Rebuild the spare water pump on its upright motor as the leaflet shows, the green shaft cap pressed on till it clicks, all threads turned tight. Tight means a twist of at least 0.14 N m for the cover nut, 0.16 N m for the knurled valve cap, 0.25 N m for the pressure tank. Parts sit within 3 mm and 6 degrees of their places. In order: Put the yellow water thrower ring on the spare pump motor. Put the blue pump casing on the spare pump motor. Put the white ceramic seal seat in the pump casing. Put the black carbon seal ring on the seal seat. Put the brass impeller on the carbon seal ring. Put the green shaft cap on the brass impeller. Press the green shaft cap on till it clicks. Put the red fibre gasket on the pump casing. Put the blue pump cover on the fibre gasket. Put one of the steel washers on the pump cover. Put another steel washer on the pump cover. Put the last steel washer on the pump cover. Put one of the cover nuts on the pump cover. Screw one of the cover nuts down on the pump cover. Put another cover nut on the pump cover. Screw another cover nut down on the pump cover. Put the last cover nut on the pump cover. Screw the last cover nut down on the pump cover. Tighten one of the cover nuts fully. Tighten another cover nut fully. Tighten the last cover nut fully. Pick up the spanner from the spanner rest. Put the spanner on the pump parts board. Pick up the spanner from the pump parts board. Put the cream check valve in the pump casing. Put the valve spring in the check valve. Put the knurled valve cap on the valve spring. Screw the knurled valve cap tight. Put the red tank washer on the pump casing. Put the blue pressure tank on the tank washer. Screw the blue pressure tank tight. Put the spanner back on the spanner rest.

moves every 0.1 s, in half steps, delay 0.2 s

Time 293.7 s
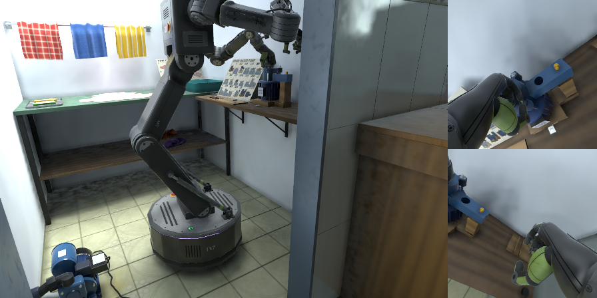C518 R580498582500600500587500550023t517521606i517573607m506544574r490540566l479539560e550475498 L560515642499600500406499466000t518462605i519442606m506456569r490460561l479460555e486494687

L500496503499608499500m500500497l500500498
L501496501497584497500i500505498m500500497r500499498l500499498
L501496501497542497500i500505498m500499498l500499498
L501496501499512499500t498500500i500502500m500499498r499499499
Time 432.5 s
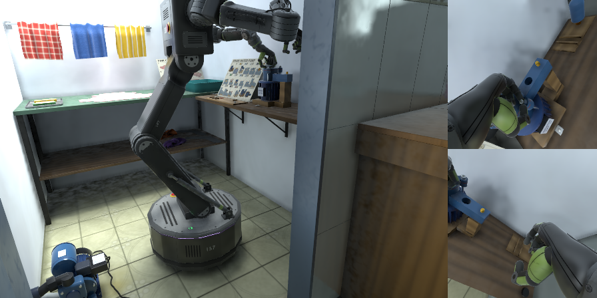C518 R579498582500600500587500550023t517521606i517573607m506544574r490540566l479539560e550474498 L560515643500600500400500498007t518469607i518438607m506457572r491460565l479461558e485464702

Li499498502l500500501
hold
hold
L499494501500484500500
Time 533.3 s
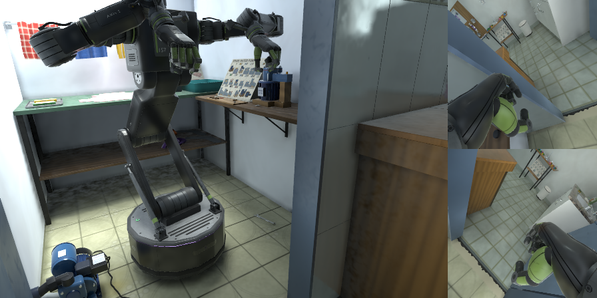C518 R470510449500600500575500433023t517521606i517573607m506544574r490540566l479539560e382488449 L533515496501600492441507580014t517473606i517432608m506457574r490460566l478461559e556471587

L484550474491500505500e485580484
L486554478493498507500e480584486
L488558481493494507500e475588493
L491562487493492507500e470588500
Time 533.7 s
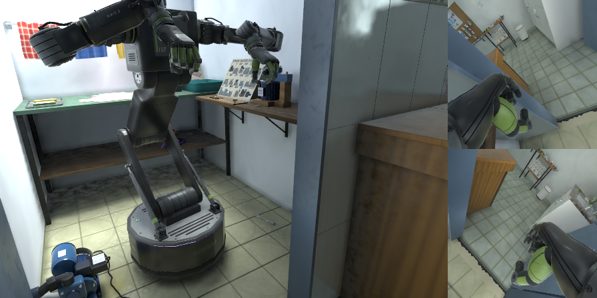C518 R470510449500600500575500433023t517521606i517573607m506544574r490540566l479539560e382488449 L530526489497599486441509580014t517473606i517432608m506457574r490460566l478461559e553488583

L492564494495490507500e464590508
L497570503497488508500e458590513
L501576510498486507500e454588520
L502580517500484506500e448586525
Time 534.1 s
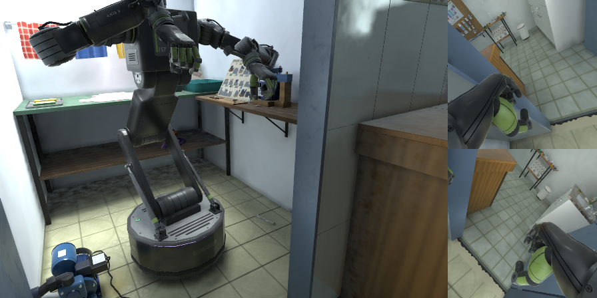C518 R470510448500600500575500433023t517521606i517573607m506544574r490540566l479539560e381488449 L528539486492598482436508576014t517473606i517432608m506457574r490460566l478461559e546507585

L503582527503482506500e442580531
L506588537505480506500e437574535
L507590547505478506500e434568540
L505592557507476505500e430564544
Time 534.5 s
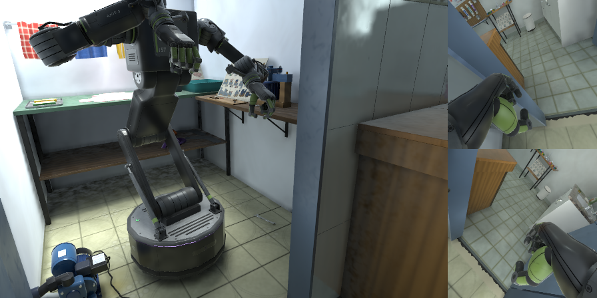C518 R470510448500600500575500433023t517521606i517573607m506544574r490540566l479539560e382488449 L529557490489598482426504567014t517473606i517432608m506457574r490460566l478461559e534524591

L504588564508476503500e428556546
L503586570508474503500e427548547
L503578575508472503500e426540550
L503572578505472503500e425532551
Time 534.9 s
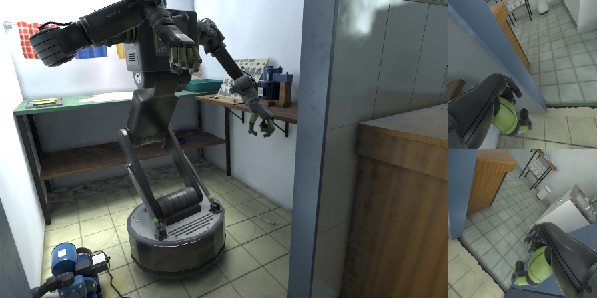C518 R470510449500600500575500433023t517521606i517573607m506544574r490540566l479539560e382488449 L530576502488598485416497554014t517473606i517432608m506457574r490460566l478461559e519536601

L504566582504472502500e426526550
L505560587506470500500e426520550
L504554588506470497500e429514547
L505548590506472497500e434506546
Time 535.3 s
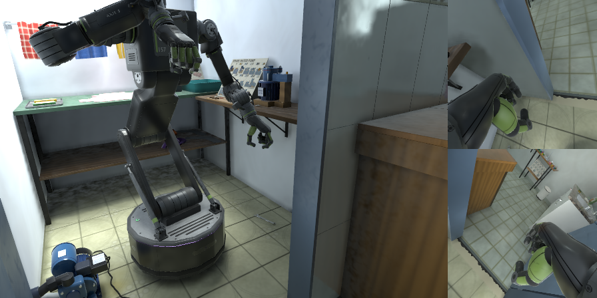C518 R470510449500600500575500433023t517521606i517573607m506544574r490540566l479539560e382488449 L531592520488598487406493534014t517473606i517432608m506457574r490460566l478461559e503542613

L503542591506474497500e437502543
L503536591506476495500e440498541
L501532588507478493500e444496537
L498528585509480495500e450494534
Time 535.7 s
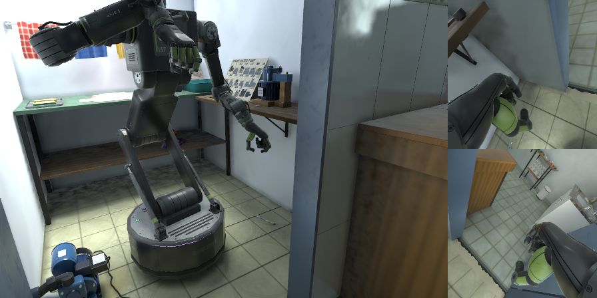C518 R470510448500600500575500433023t517521606i517573607m506544574r490540566l479539560e382488449 L533602539492599489401493514014t517473606i517432608m506457574r490460566l478461559e489543622

L497524581509482495500e456492529
L499518574509484495500e462490526
L499514565507488496500e466490522
L498512555507490496500
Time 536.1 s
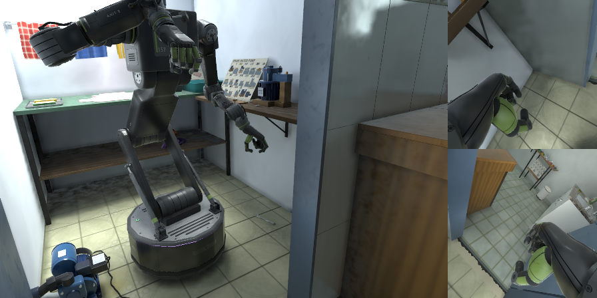C518 R470510449500600500575500433023t517521606i517573607m506544574r490540566l479539560e382488449 L533608557497600494400497499014t517473606i517432608m506457574r490460566l478461559e480541629

L497508545506492497500
L497506535506494497500
L499502523503496497500
L499500511
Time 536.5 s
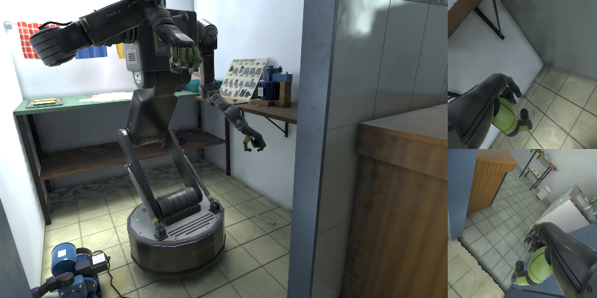C518 R470510449500600500575500433023t517521606i517573607m506544574r490540566l479539560e382488449 L533611568499600499400499492014t517473606i517432608m506457574r490460566l478461559e475539633

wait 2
L500500500
hold
R500500500
R500504500 L500504500e493508495
R500512500e500512500 L500512500e493516495
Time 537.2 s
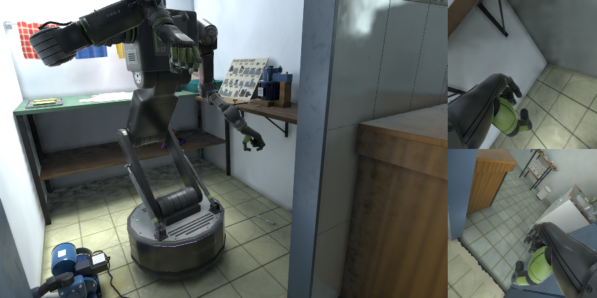C518 R470510449500600500575500433023t517521606i517573607m506544574r490540566l479539560e382488449 L533611570500600500400500491014t517473606i517432608m506457574r490460566l478461559e475539634

R499518501e500520500 L499520501e499522499
R500524503e500526500 L500524500e501526499
R501530501e500534500 L500530500e501534499
R501538501e500540500 L500538500e500540500
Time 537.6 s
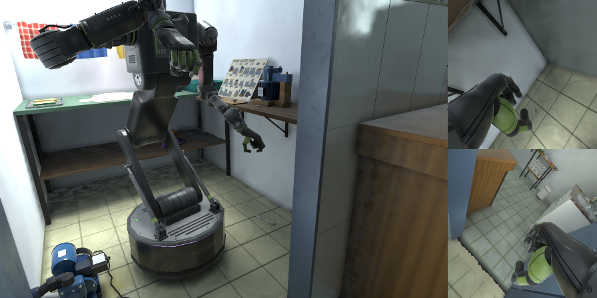C518 R470514449500600500575500433023t517521606i517573607m506544574r490540566l479539560e381492449 L533615570500600500400500491014t517473606i517432608m506457574r490460566l478461559e474543633

R500544500e500544500 L500544500e501544499
R500548500e499546501 L500550500e500544497
R500548500e499546501 L500550500e499544496
R500546500e499544501 L499546501e499542499
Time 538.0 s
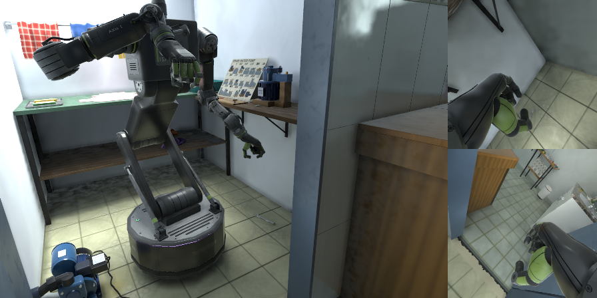C518 R470524449500600500575500433023t517521606i517573607m506544574r490540566l479539560e381501449 L533625570500600500400500491014t517473606i517432608m506457574r490460566l478461559e474552633

R500542500e500542500 L501540501e500542500
R500542500e500542500 L500542500e500542500
R500538500e500540500 L500538500e500542500
R500538500e500542500 L500538500e500542500
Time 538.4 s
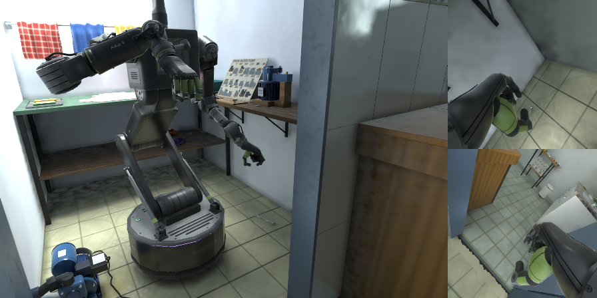C518 R470533449500600500575500433023t517521606i517573607m506544574r490540566l479539560e381510449 L533634570500600500400500491014t517473606i517432608m506457574r490460566l478461559e474561633

R501540501e500542500 L501540501e500542500
R501540501e500542500 L500540500e500542500
R501540501e500542500 L500542500e501542499
R500540500e500542500 L500540500e500542500
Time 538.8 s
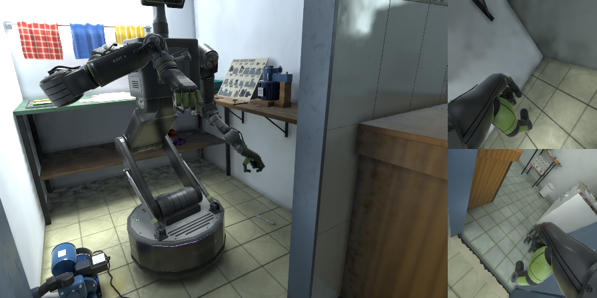C518 R470542449500600500575500433023t517521606i517573607m506544574r490540566l479539560e381519449 L533642570500600500400500491014t517473606i517432608m506457574r490460566l478461559e474570633

R500542500e500542500 L500542500e500542500
R500540500e500542500 L500540500e500542500
R500540500e500540500 L500540500e500542500
R500542500e500542500 L500542500e501542499
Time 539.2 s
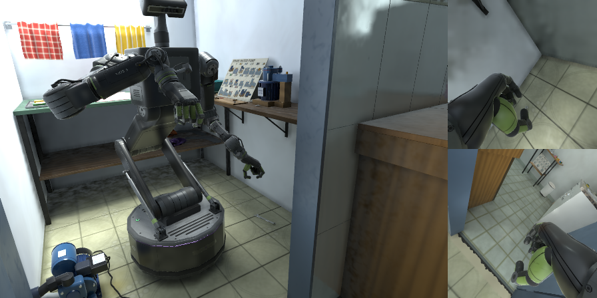C518 R470551449500600500575500433023t517521606i517573607m506544574r490540566l479539560e381529449 L532652570500600500400500491014t517473606i517432608m506457574r490460566l478461559e474579633

R500542500e500542500 L500542500e501542499
R501540499e500542500 L500540500e500542500
R501538499e501540499 L501538501e500542500
R501542501e500542500 L501542501e500542500
